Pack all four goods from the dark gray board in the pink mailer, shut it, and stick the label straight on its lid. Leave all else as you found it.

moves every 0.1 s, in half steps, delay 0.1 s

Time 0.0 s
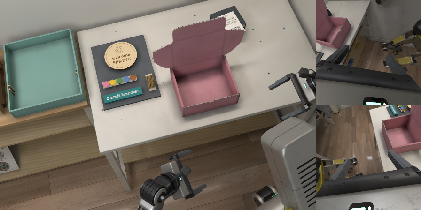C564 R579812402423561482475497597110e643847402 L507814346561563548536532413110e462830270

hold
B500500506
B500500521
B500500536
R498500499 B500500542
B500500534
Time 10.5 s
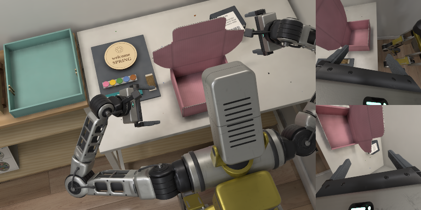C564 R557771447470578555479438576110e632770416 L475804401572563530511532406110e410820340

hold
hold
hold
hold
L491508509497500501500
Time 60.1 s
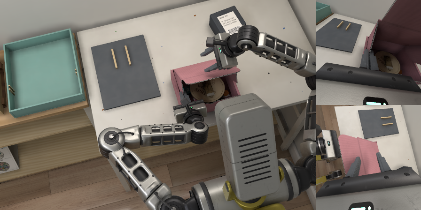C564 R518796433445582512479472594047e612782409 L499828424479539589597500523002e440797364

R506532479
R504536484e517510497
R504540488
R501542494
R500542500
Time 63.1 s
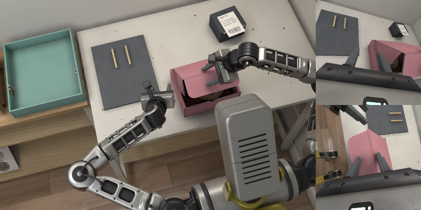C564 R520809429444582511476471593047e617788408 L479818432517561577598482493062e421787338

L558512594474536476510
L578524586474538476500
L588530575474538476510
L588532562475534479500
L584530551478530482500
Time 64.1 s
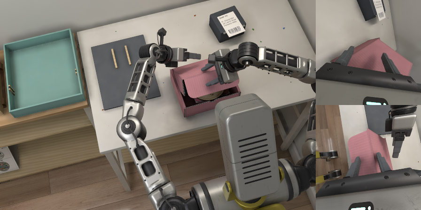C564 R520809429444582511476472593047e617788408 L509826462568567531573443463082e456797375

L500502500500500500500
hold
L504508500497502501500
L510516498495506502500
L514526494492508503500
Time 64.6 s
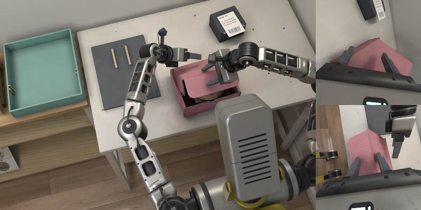C564 R520809429444582511476472593047e617788408 L510828462568568528573443462082e458798376

R500502504 L514532489493510501500
R503504508500498500500 L512528490495506502500
R503506513498496499500 L505518494497502501500
R503510513496496498500
R502516514495498497500 L502510496
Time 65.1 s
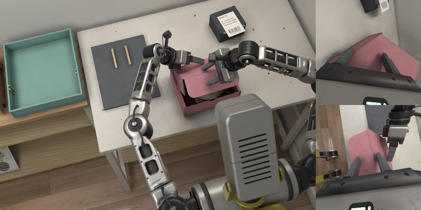C564 R520810431444582508474473593048e616789409 L512832460569569523572442461082e460800377

R499522515495500497500 L502510496
R498524513495502497500 L502510496
R501526507500502500500 L502514496
R503530499508500502500 L502518496
R504532496514500503500 L502520496
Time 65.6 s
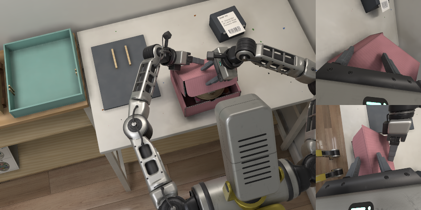C564 R520816432445583505474476594048e616792409 L512834460568569523572442461082e460800377

R504534493518500504500 L502520496
R504534493521500506500 L502520496
R504534493521500506500 L504522497
R503534495521502506500 L504522497
R501532494521502506500 L504520497
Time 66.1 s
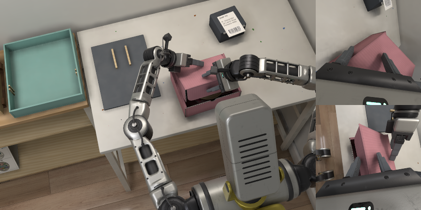C564 R521824429440577521476457587048e623797407 L512838460568569523572443460082e460802377

R501532494522500504500 L502520496
R501532494521500506503 L502518496
R503526490518500504500 L502518496
R504518487513500504504 L504518497
R504508484e512500495 L502516496
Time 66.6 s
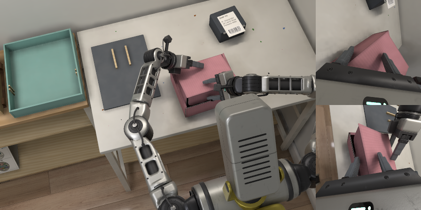C564 R522831426437570534478442578056e628801405 L512840460568569523571442461082e461803377

R504504482 L502516496
R514492480 L501518498
R525480481500500500475 L500520500
R529468483 L500522500
R529466483 L500524500
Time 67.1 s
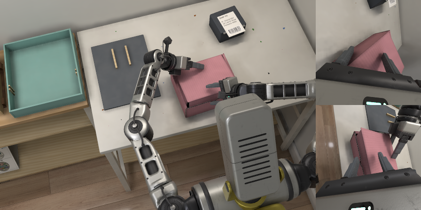C564 R526828421437569535479441578031e633799402 L512842460569569522571441461083e461805377

R524474487 L500526500
R512488495 L500524500
R503498499 L500524500
L500520500
R499500502
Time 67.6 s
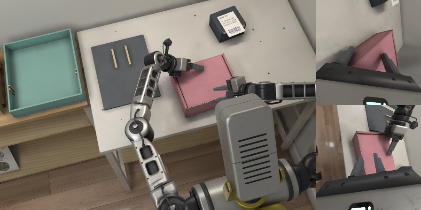C564 R530824419437569535478441578031e636797400 L512844460569568522571441461083e461806377

L500518500
L499500502
L496478504
L485446499
L474422489
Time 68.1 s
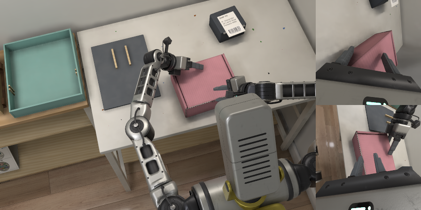C564 R530824419437569535478441578031e636797400 L511839460569569522571442461082e460803377

L468428484
L473448482
L484470488
hold
L500498500
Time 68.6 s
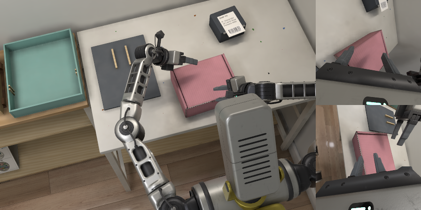C564 R530824419437569535478441578031e636797400 L505827457568570522572442461082e454797374

hold
hold
Re498514504
Re494542504
Re484558505
R500500500e485562504
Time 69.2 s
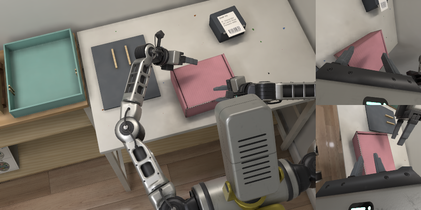C564 R530824419437569535478441578031e634804401 L505827457568570522572442461082e454797374

Re481562502
Re475566501
Re470568498
Re464568496
Re461568494
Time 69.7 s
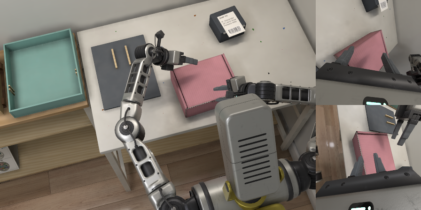C564 R530824419437569534478441578031e627822401 L505827457568569522572442461082e454797374

Re453566492
Re448566488
Re443564485
R500500500503500499500e437562482
Re440552481
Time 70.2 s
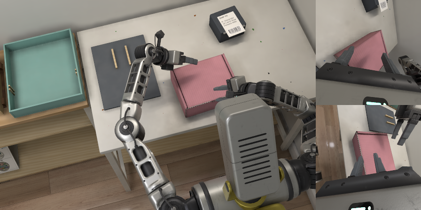C564 R530824419437569535478441578031e612840397 L505827457568570522572442461082e454797374

R500500500500500500500
hold
hold
hold
R504500511491506504500e509498500
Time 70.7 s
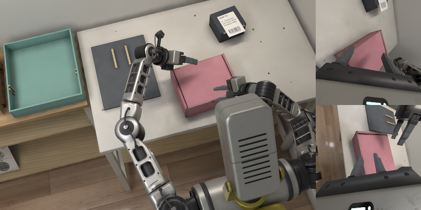C564 R530824419437569535478441578031e609843396 L505827457568569522572442461082e454797374

R511502523480512513500e521496497
R519502543464522522500e522506491
R526504560448532532500
R531504572439538537500
R532506574438540539500
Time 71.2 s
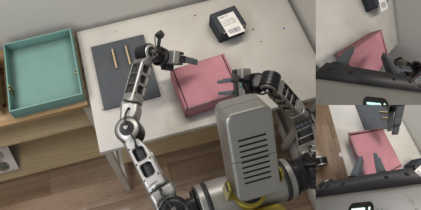C564 R534825430429566526504467594031e612845393 L505827457568569522572442461082e454797374

R531508576438540539500
R531512576438540539500e484516488
R533514577437540540500e479514492
R534516575436540539500e482510496
R533518577438540539500e482506500
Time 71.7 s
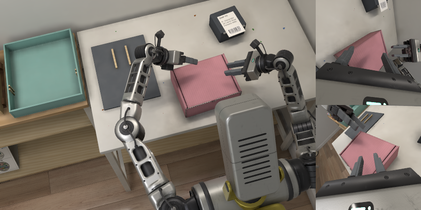C564 R543827451416550520540533586031e609849390 L505827457568569522572442461082e454797374

R533518577438540539500e481502502
R533522577438540539500e482498504
R533524577438540539500e483496507
R533526577437540538500e484494510
R533528577437540536500e485490513
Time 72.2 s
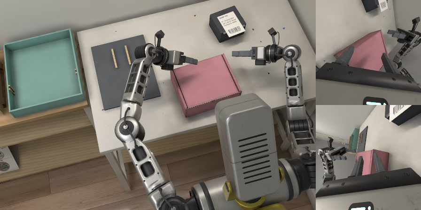C564 R553833472409531528539586532031e604849392 L505827457568570522572442461082e454797374

R531530576440538535500e484486514
R531530569445536533500
R523522552458528526500
R515514532474518516500
R507504517487510507500
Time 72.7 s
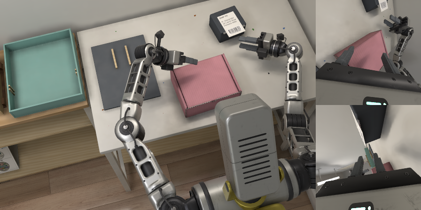C564 R561841489412521543511596476031e601845395 L505827457568570522572442461082e454797374

R502502505497504501500
hold
hold
hold
R500500504
R496500512
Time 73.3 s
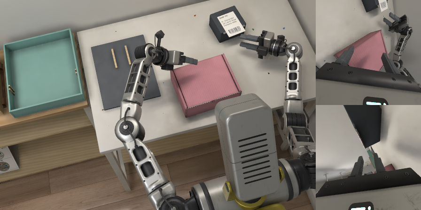C564 R561841490413521545510596474031e601845396 L505827457568569522572442461082e454797374

R492500521
R488498530
R486498533
R488500534
R490500529
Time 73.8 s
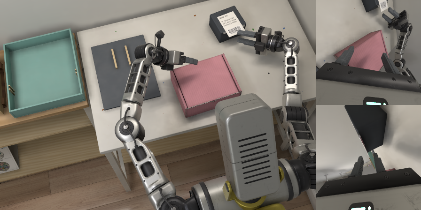C564 R558841497413521544510596475031e599836402 L505827457568570522572442461082e454797374

R493500519
R496500509
hold
R500500500
R500500500500500500469
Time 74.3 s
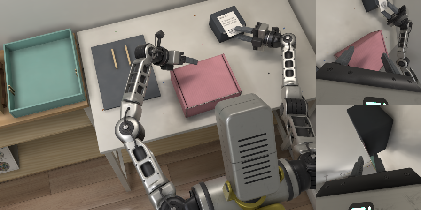C564 R557841500413521545510596475031e599832404 L505827457568570522572442461082e454797374

hold
hold
R501508498
hold
R501506498
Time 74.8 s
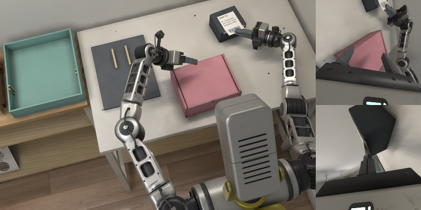C564 R557840501413520545510597476000e599832404 L505827457568569522572442461082e454797374

R501504498
hold
hold
R501504498
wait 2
R503500495
R504494491
R505482485
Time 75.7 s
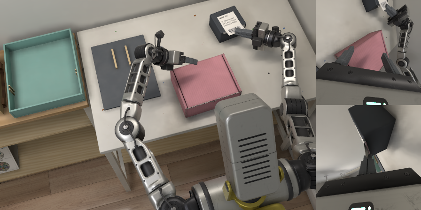C564 R557839500413521545510596475000e599833403 L505827457568569522572442461082e454797374

R506470483
R507458481
R506450479e501512494
R495452469
R483460458498500499500
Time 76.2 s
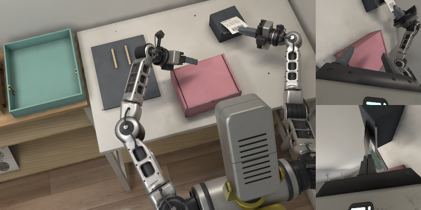C564 R558828494413521545510596475000e600838400 L505827457568569522572442461082e454797374

R469474442498502499500
R458486428497502501500 L500500500502502501492
R451496420497502501500 L504498497506506505500
R450496417498502499500e478552451 L507496495515512510481
R450496417498502499500e472544453 L511492492523520516500
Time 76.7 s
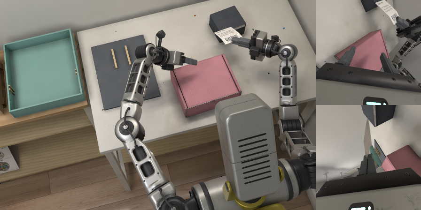C564 R547824474415523547510595472000e596852389 L506827456567571523572447455054e453797374

R449496419496502500500 L513492488530524520480
R451496420496502500500 L516492486534526521500
R450496417498502499500 L516492486533528523480
R450496417498502499500 L518490487533528523500
R451496420498502499500 L515490487532528521487
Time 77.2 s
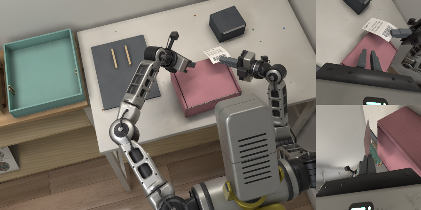C564 R533823452416525549510595469000e590862376 L510824453558576530564480426014e449794371

R452496422498502499500 L512490490527524518500
R455498429498502499500 L511492492521518515500
R469498446e474512471 L507496495513510509500
R480498468498500499500e480506481 L503498499505504503500e497492496
R489500486 L500500500502502501500
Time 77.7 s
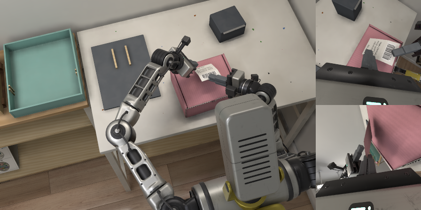C564 R524822436417526550510594468000e584866367 L512823451554577534554500416000e447792370

R496500494
hold
hold
hold
hold
R502510501
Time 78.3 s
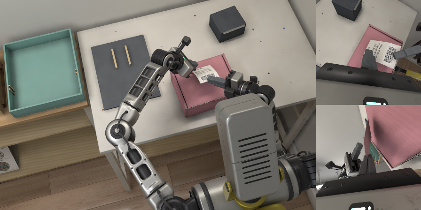C564 R523822435417526550511594467000e583866367 L512823451554577535554500416000e447792370

R504522502
R504534500
R504538497 L502502501
R504534493 L508512502
R502528492 L514524503
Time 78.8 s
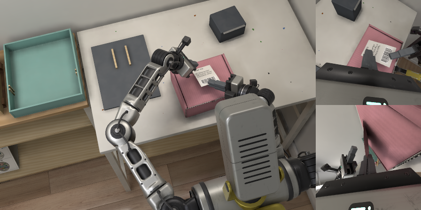C564 R524830434417526550511594467000e586869360 L513824451554577535554500416000e448792370

R502524492 L522538504
R502522492 L528550507
R503514495 L526550506
R501508498 L521544504
L511536501
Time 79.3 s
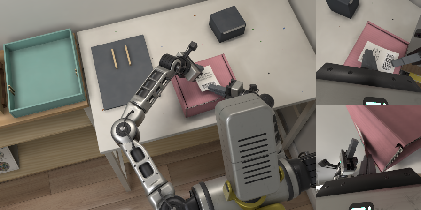C564 R525835433417526550510594467000e588870356 L520836452554577534553500415000e451797372

R500502500500500500512 L504530502
R500500500 L500518500
R500500500 L500518500
R500498500
R500496500
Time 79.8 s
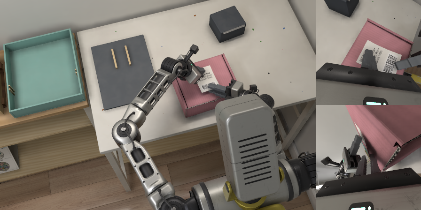C564 R525835432417526550510594468013e588870356 L520838452555576535554501416000e451799372

R500496500
R502496496
R505498485
R509500478
R512500475
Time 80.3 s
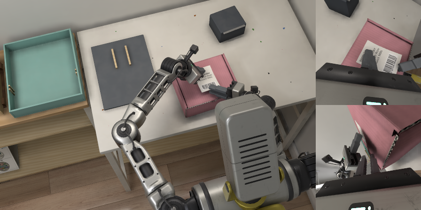C564 R526834429417526550510594468013e589871354 L520838452555576535554501416000e451799372

R518494478
R536484487
R551474496
R551474501
R538480504
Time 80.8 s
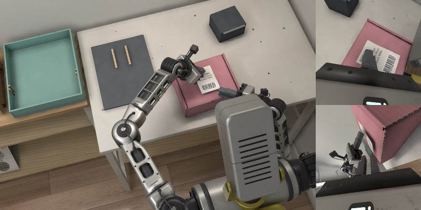C564 R537829425417526550510594468013e594871354 L520838452555576535554501416000e451799372

R521490504
hold
hold
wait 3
R500502504
hold
